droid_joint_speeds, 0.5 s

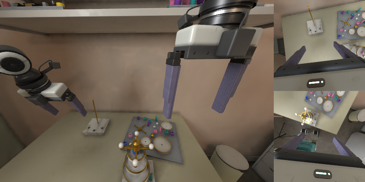R joints 157 38 -115 101 -37 102 -123, 326 -182 473, 0 0 -100, 0 -100 0, 128. L joints 110 51 -88 99 91 -87 36, 550 238 347, 40 -9 -91, -21 -98 0, 128. Torso joints 359. Base. Head -9 23. Camera 162 -14 603, 91 -14 -40, -15 -99 0

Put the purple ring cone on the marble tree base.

[0.00, 0.00, 0.00, 0.00, 0.00, 0.00, 0.00, 0.00, 0.00, 0.00, 0.00, 0.01, 0.00, 0.00, 0.00, 0.00, 0.000, 0.106, -0.001, -0.059, 0.00, 0.00]
